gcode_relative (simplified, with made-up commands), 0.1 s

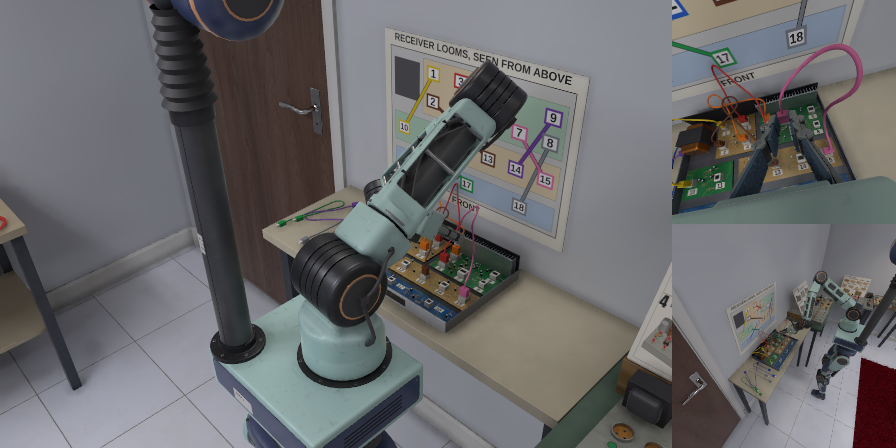R 542 210 145, 76 -3 -65, -1 -100 4, 18. Base. Camera -427 -573 991, 52 65 -55, 75 -66 -6

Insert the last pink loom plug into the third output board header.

G91 G1 X3.2 Y-3.6 Z-7.0 A0.7 B-3.3 C0.4 S0.0
